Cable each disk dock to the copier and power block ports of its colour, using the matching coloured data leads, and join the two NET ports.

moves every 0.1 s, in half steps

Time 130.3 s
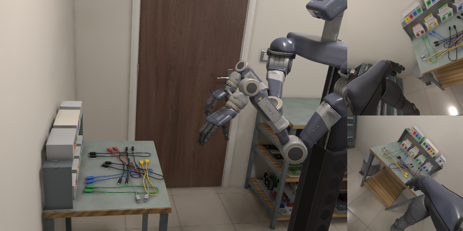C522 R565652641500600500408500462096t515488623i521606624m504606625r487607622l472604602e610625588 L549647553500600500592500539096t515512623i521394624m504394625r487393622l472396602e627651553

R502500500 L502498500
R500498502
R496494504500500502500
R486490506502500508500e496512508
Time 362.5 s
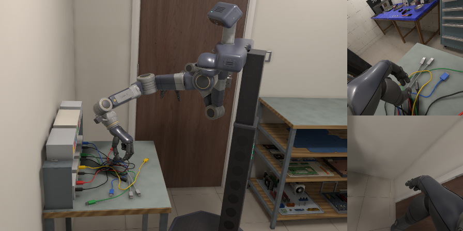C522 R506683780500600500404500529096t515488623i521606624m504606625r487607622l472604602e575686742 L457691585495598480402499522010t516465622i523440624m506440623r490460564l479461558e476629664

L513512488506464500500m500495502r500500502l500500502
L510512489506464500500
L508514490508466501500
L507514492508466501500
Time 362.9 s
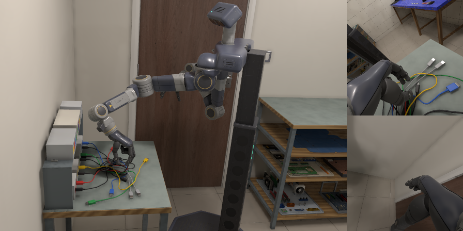C522 R506683780500600500404500529096t515488623i521606624m504606625r487607622l472604602e574686742 L460695582501599485400500491022t515472625i524435626m506435625r490460566l478461560e473629652

L506514496506464502500
L506512496506464502500e494492447
L503512497508464503500e495486445
L503510499507464505500
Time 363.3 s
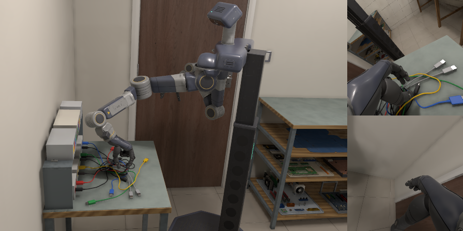C522 R506683780500600500404500529096t515488623i521606624m504606625r487607622l472604602e574686742 L460698581503599491407500463022t515472625i524435626m506435625r490460566l478461560e471627640

L503510499507466505500
L503510499505466504500
L504508500505464504500
L504508500505466504500
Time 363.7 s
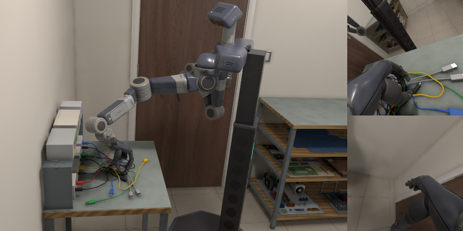C522 R506683780500600500404500529096t515488623i521606624m504606625r487607622l472604602e574687742 L460700581503600495418499442022t515472625i524435626m506435625r490460566l478461560e472626631

L503506499503478503500
L502504501502490501500
L501502503502496501500
hold
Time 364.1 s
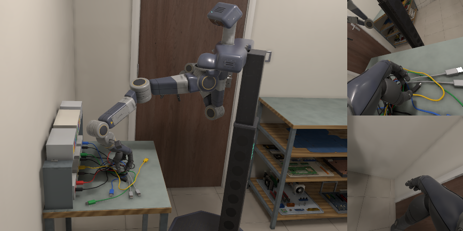C522 R506683780500600500404500529096t515488623i521606624m504606625r487607622l472604602e574687742 L460702581502600498428500431022t515472625i524435626m506435625r490460566l478461560e472626627

L504498501
hold
Lt500498500i500501500m500501500
L506508500
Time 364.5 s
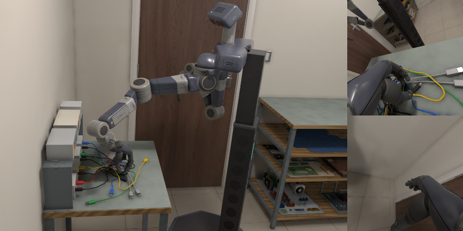C522 R506683780500600500404500529096t515488623i521606624m504606625r487607622l472604602e574687742 L461702581502600498428500431021t515472625i524435626m506435625r490460566l478461560e472626627

L509520499
L509526499e505510493
L504526500498502499500e503508491
L501524498
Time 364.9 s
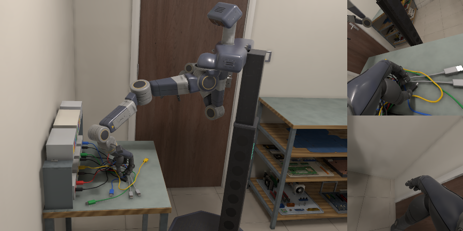C522 R506683780500600500404500529096t515488623i521606624m504606625r487607622l472604602e574686742 L462708581502600498427500431019t515470625i524436626m506436625r490460566l478461560e473629626

L497524497
L496522499
L500518500
L502510501
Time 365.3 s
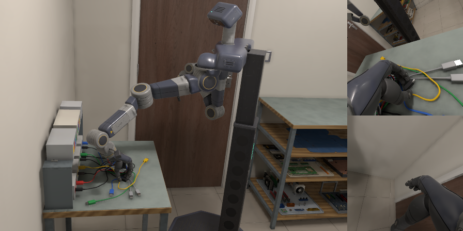C522 R506683780500600500404500529096t515488623i521606624m504606625r487607622l472604602e575686742 L461712580502600497427500432018t515470625i524436626m506436625r490460566l478461560e474632623

hold
hold
hold
L505504504t500495500i500506500m500505500
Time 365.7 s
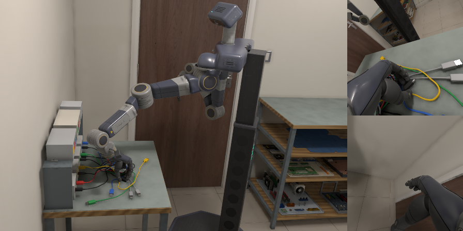C522 R507683780500600500404500529096t515488623i521606624m504606625r487607622l472604602e575686742 L461712580502600497427499431018t515470625i524436626m506436625r490460566l478461560e474632623

L508502507
Lt500496500i500506500m500505500
Lt500498499i500507500m500505500
L505504504i500506500m500505500
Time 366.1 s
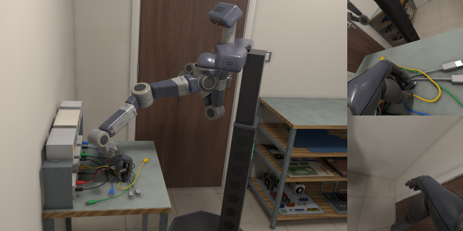C522 R506683780500600500404500529096t515488623i521606624m504606625r487607622l472604602e574686742 L461712580502600497427499431013t515471625i524444626m506443626r490460566l478461560e474631625

Li500507499m500505500
L505504504502498501500m500506500
L503504503502490501500i499501499m500505499e504510495
L503502503502488501500m500506499e510532502
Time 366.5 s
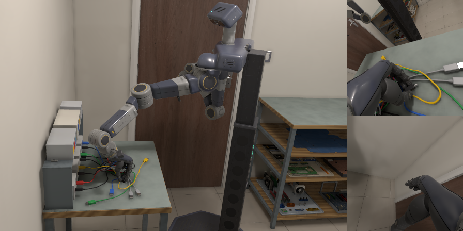C522 R506683780500600500404500529096t515488623i521606624m504606625r487607622l472604602e574686742 L461712581501600497431499428009t514472625i524447626m506448626r490460566l478461560e474632625

L505500504502492501500t501493499i499502500m500502499e512540509
L505500504500494500500t502488498i499505499m500503498r500499499l500500499e510530508
L505500504500496500500t502483496i499507498m500505497r500500497l501500497e505516504
Lt502482495i498508497m500506496
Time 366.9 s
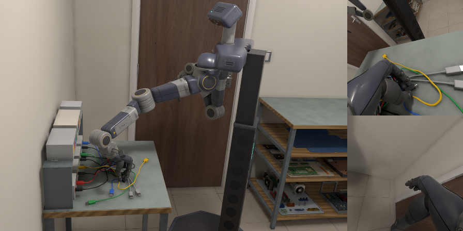C522 R506683780500600500404500529096t515488623i521606624m504606625r487607622l472604602e575686742 L461712581501600497433498426008t514472625i524449626m506449625r490460565l478461559e476638626

Lm499506497r500500497l501499497
Lr500500497l501500497
Lr500500497
L504498501t502484496i499505498m500505498r500500497l500500498
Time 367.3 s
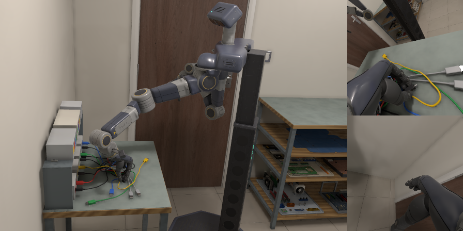C522 R506683780500600500404500529096t515488623i521606624m504606625r487607622l472604602e574686742 L462712581501600497433498426007t514472625i523450625m506449625r490460561l479461555e476638626

L502494501501502498500t502486497r500500497l500500498
L504490501501504498500t502487497i499504498m500504498
L507492505t502489498i499504499r500499499l500499499
L507498509m499504498
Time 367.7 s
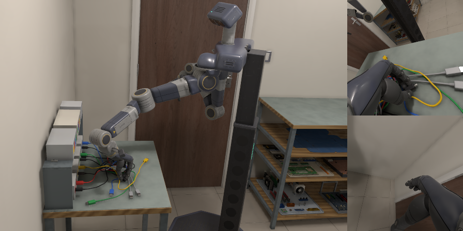C522 R506683780500600500404500529096t515488623i521606624m504606625r487607622l472604602e574686742 L462711581502600497432499427008t514471625i524448626m506448626r490460558l479460553e476638627

L506504507r499498500
L503508503
L502508501m500505498r500499501l500500501
L502506501r500500501
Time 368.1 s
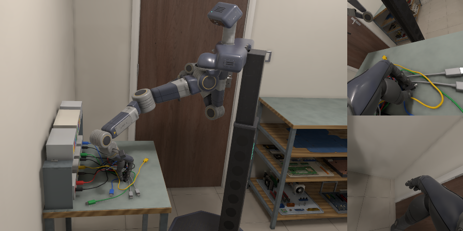C522 R506683780500600500404500529096t515488623i521606624m504606625r487607622l472604602e574686742 L462712582502600497432499427007t514471625i524449626m506448626r490458558l478459553e476639627

hold
Lr500500501
hold
Ll501500501
hold
Lt501490498
Lm500504499
Lt501493498i500499500m500498499r500500502l500500502
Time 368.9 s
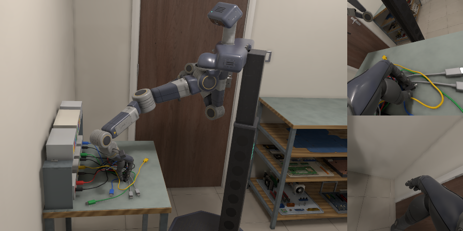C522 R507683780500600500404500529096t515488623i521606624m504606625r487607622l472604602e574686742 L462712582502600497432499427007t514471625i524449626m507448626r490458560l479459554e476639627

L503504499t501497499i501489501m500491500
Lt501499499i500488499m500489499
Li501487499m500489500r500500502l500500502
Li500488499m499492499
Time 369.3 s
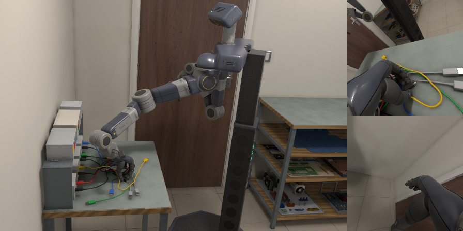C522 R506683780500600500404500529096t515488623i521606624m504606625r487607622l472604602e574686742 L462713581502600497432499427014t515470625i524442624m507439625r490458562l479460557e476639627

L503500503i500489500m499494500r500500502
Li499492501r500500502l500501501
Lm500498501
Lm500500501r500501501
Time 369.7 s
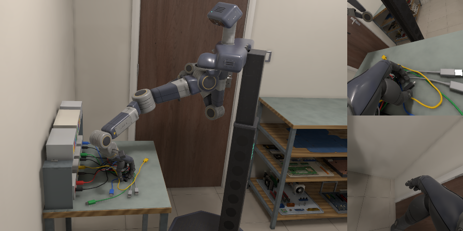C522 R506683780500600500404500529096t515488623i521606624m504606625r487607622l472604602e574686742 L462713582502600497432499427022t515471624i523434624m506433625r490459565l478460558e476639627

Lt500498500i500495502m500498501r500501501l501501501
Lt500495500i501500501m500504500
L503498503500500500500t500495500i501501501
Lt500495500i500503501m500505500
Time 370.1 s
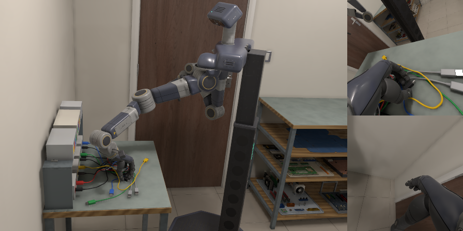C522 R506683780500600500404500529096t515488623i521606624m504606625r487607622l472604602e574686742 L462713582502600497432499427015t515466625i524435625m506437625r490459566l479461559e476639627

Lt500495500i500503500m500505500
Lt500495500i500505500m500505500
Lt500495500i500506500m500505500
Lt500498499i500501500m500501500
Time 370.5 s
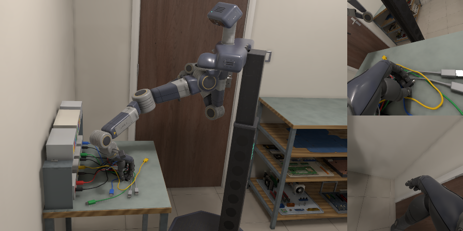C522 R506683780500600500404500529096t515488623i521606624m504606625r487607622l472604602e574686742 L463713582502600498432500427009t515464625i524438626m506441626r490459566l479461559e476639627

Lt500492498i499503499m500503499
Lt501487496i499507498m500506498r500500497l500500498
L503494499t502480493i498511497m500510496
L503486499t503472488i498514495m499514494l501500497
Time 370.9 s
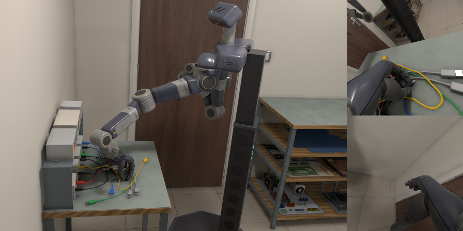C522 R506683780500600500404500529096t515488623i521606624m504606625r487607622l472604602e574686742 L463712582502600497432499427007t515463625i524439626m506441626r490459564l479461558e476639627

L506476496i498514495r500500497l501499497
L510468489t503472488
L518462481500506500500r500500497l500500498
L523460472500518500500r500500497l500500498e494484498
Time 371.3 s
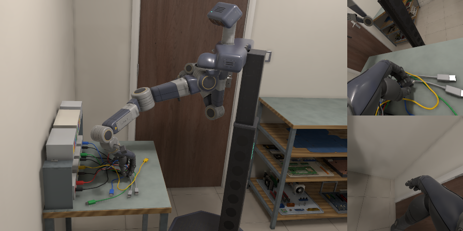C522 R506683780500600500404500529096t515488623i521606624m504606625r487607622l472604602e574686742 L465705578502600497429499430006t514462625i524440626m505442626r491460560l479461555e475637628

L527460467500526500500e492476499
L528460464500530500500m500514493r500499497l500499498e495484502
L529460462499532497500e497494501
L530462460499532497500e499498502
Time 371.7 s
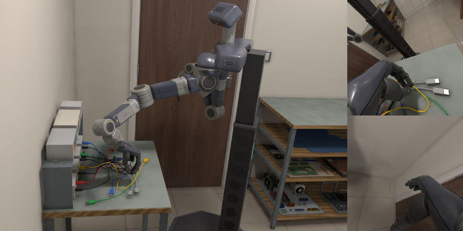C522 R506683780500600500404500529096t515488623i521606624m504606625r487607622l472604602e575686742 L471697570502600497415500448006t514462625i524440626m505442626r491459557l479460552e474634628

L528464459498532499500r499499499l500499499e499500502
L529466457500534500500
L529466457500534500500
L531468456498532499500r500499499l500499499
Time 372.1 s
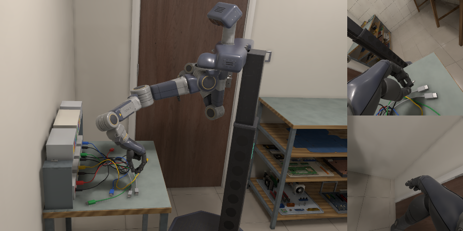C522 R506683780500600500404500529096t515488623i521606624m504606625r487607622l472604602e574686742 L476689560501600497404500472006t514462625i524440626m505442626r490458557l478459551e474634628

L529468457498532499500
L528470459500532500500
L523474466500534500500e498498506
L519478473498534499500
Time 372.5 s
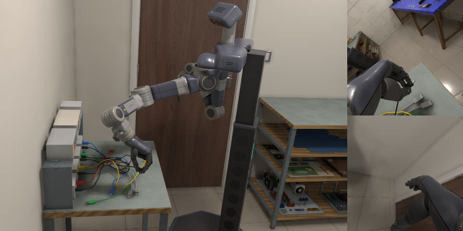C522 R506683780500600500404500529096t515488623i521606624m504606625r487607622l472604602e574686742 L481683552500600497400500497006t514462625i524440626m505442626r490457556l478458551e474634628

L512484485498524499500
hold
L504498500500502500500
hold
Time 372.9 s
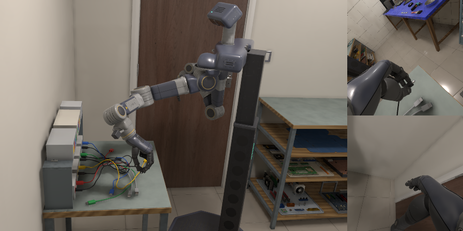C522 R506683780500600500404500529096t515488623i521606624m504606625r487607622l472604602e574686742 L482682550500600496400500504006t514462625i524440626m505442626r490457556l478458551e474635630

hold
hold
L497494503500516500500
L493488506500532500500
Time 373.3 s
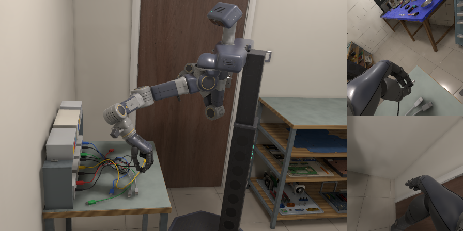C522 R506683780500600500404500529096t515488623i521606624m504606625r487607622l472604602e574686742 L481682550500600497401500513006t514462625i524440626m505442626r490457556l478458551e474635631

L491482507498538499500
L488480508498538499500e499502544
L486476510500538500500
L483472511500538500500
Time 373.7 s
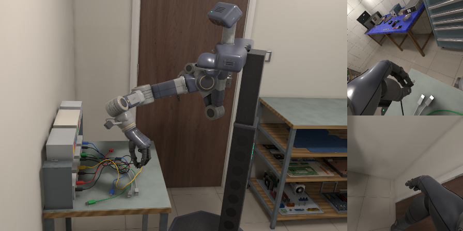C522 R506683780500600500404500529096t515488623i521606624m504606625r487607622l472604602e574686742 L478677552499600496409501541006t515463625i524440626m505442626r490457556l478458551e474636640

L479470511498536499500
L476468513498536499500
L474468514500538500500
L470468512500538500500
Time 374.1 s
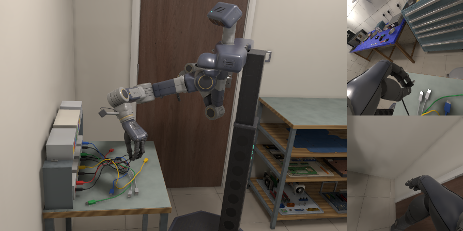C522 R506683780500600500404500529096t515488623i521606624m504606625r487607622l472604602e574686742 L473671555498600496422501563006t515462625i524440626m505442626r490457556l478458551e474636648

L467470509498538499500e500486530
L465472508498536499500
L465476508500536500500
L462478505500538500500
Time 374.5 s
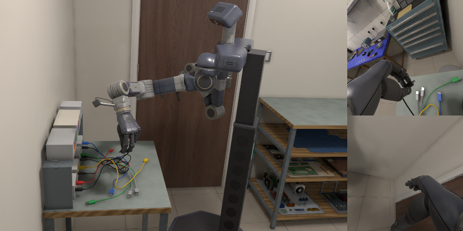C522 R506683780500600500404500529096t515488623i521606624m504606625r487607622l472604602e575686742 L463665557498600496446502584006t515462625i524440626m505442626r490457556l478458551e474634654

L461482503498538499500
L461484503498538499500
L461488503501536498500
L462490499500536500500e497486508
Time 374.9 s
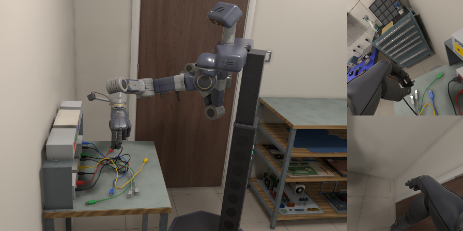C522 R506683780500600500404500529096t515488623i521606624m504606625r487607622l472604602e575686742 L454662557498600497473503596006t515462625i524440626m505442626r490457556l478458551e474632656

L467492498498538499500e497486508
L473494499498536499500
L477494500500524500500
L481494499500512500500
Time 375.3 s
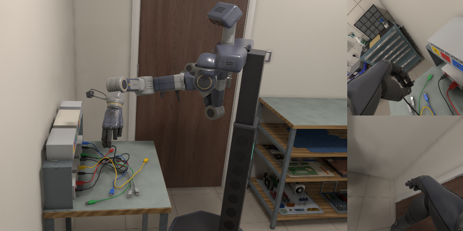C522 R506683780500600500404500529096t515488623i521606624m504606625r487607622l472604602e574686742 L448661557498600496494503600006t515462625i524440626m505442626r490457556l478458551e474630656

L485496499
L489498500
L496498500
hold
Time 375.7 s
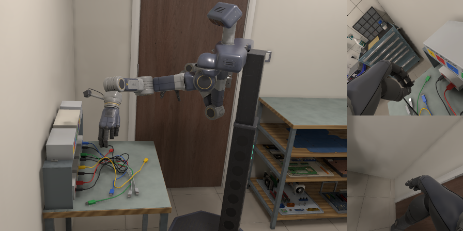C522 R506683780500600500404500529096t515488623i521606624m504606625r487607622l472604602e574686742 L445661557498600496495504600006t515462625i524440626m505442626r490457556l478458551e473629656

hold
L486498497t504471487
L470498493502502501500
L460498492
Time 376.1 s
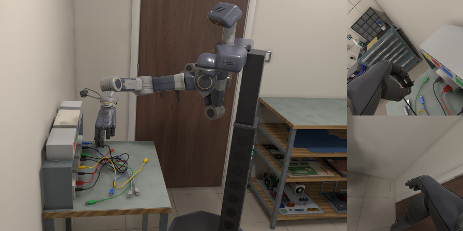C522 R506683780500600500404500529096t515488623i521606624m504606625r487607622l472604602e574686742 L440661556497600497496503600006t515462625i524440626m505442626r490457556l478458551e473629654

L452498491
L452498493
L456498492e494486475
L464498493499502502500
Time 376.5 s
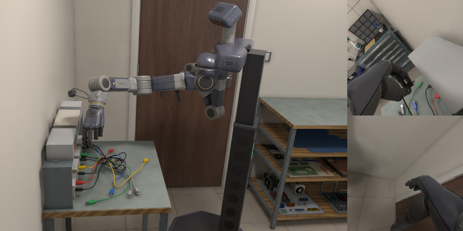C522 R506683780500600500404500529096t515488623i521606624m504606625r487607622l472604602e575686742 L430661554498600497496503600006t515462625i524440626m505442626r490457556l478458551e472627647

L476498495
L488498498
hold
hold
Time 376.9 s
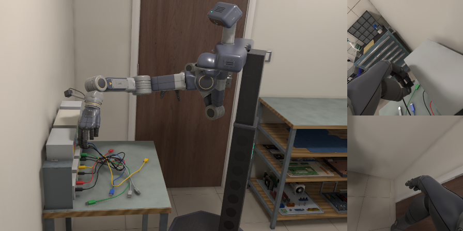C522 R506683780500600500404500529096t515488623i521606624m504606625r487607622l472604602e575686742 L426661553497600497497503600006t515462625i524440626m505442626r490457556l478458551e471626645

hold
hold
hold
L503498503
hold
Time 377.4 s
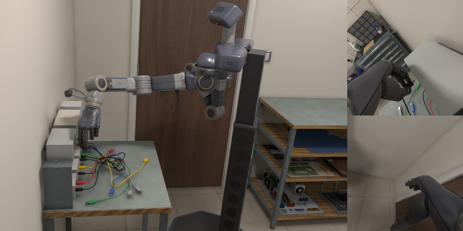C522 R506683780500600500404500529096t515488623i521606624m504606625r487607622l472604602e575686742 L426661553497600497497503600006t515462625i524440626m505442626r490457556l478458551e471626645

hold
hold
L496496499500498500500
L490496498500496500500
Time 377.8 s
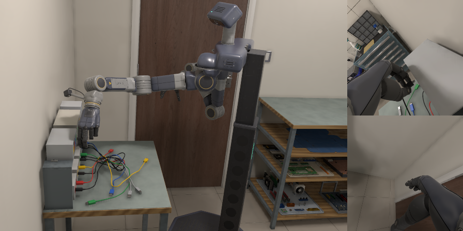C522 R506683780500600500404500529096t515488623i521606624m504606625r487607622l472604602e575686742 L425661554497600497496503600006t515462625i524440626m505442626r490457556l478458551e471626645

L488498498
L492498497500498500500
L496498499
L496498500
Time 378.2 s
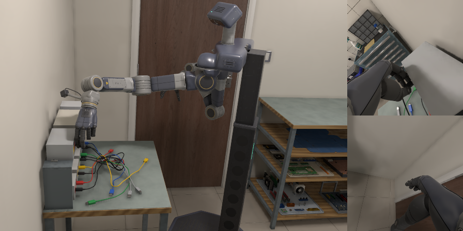C522 R506683780500600500404500529096t515488623i521606624m504606625r487607622l472604602e575686742 L423661553497600497494503600006t515462625i524440626m505442626r490457556l478458551e471625643

L496498500
L496498500
L495498502
L495498502
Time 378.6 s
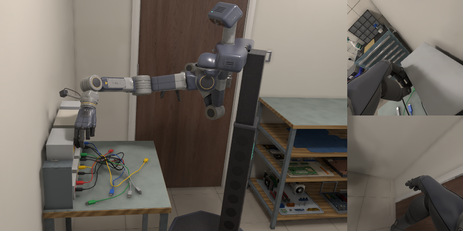C522 R507683780500600500404500529096t515488623i521606624m504606625r487607622l472604602e575686742 L423661553498600497494503600006t514462625i524440626m505442626r490457556l478458551e471625642

L495498502
hold
hold
L495498502500494500500t506462479i496518492m500519489
L495498502499484502500t507460478i496519492m500520489
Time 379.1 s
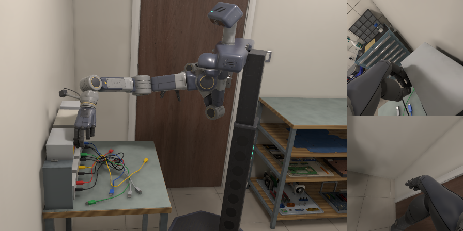C522 R507683780500600500404500529096t515488623i521606624m504606625r487607622l472604602e575686742 L422661553498600497492503600006t514462625i524440626m505442626r490457556l478458551e471625641

L497498501499482502500t507459477i497520491
L498498499499482502500
L497502501499488508500
L497502501496498516500
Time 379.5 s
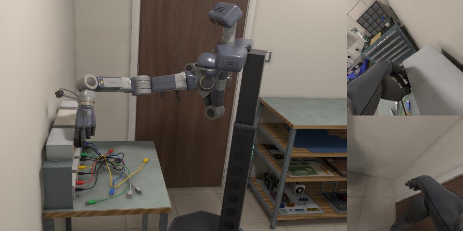C522 R507683780500600500404500529096t515488623i521606624m504606625r487607622l472604602e575686742 L422661553496600496479503598005t513462625i526442625m503442626r490457556l478458551e471625639

L499502504497502514500i494517493
L496500505499502508500
L490498503502500494500
L487498501504500484500t510459477i497519492
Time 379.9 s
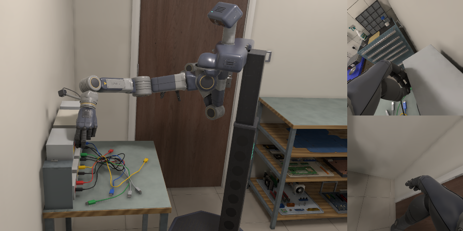C522 R507683780500600500404500529096t515488623i521606624m504606625r487607622l472604602e575686742 L422662553492600495479503598005t512462625i523441625m503442626r490457556l478458551e471626641

L484498503502502488500
L484500503
L483502505
L481504506
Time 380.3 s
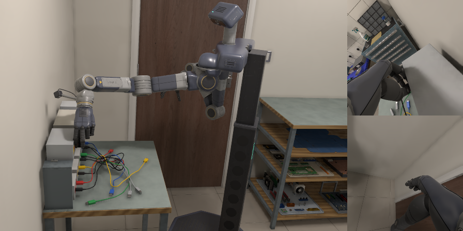C522 R507683780500600500404500529096t515488623i521606624m504606625r487607622l472604602e574686742 L422661553498600496479503598005t512462625i526442625m503442626r490457556l478458551e471624637

L480500503
L478498501t508459477i494518492
L478498502
L477500504
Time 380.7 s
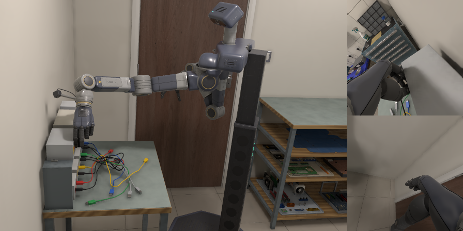C522 R507683780500600500404500529096t515488623i521606624m504606625r487607622l472604602e574686742 L421661553498600496478503598005t511462624i523441625m503442626r490457556l478458551e471624636

hold
hold
L493500502t507468485i499515494m502517491e497490508
L502498501t502489497i500505499m501506498e498496512
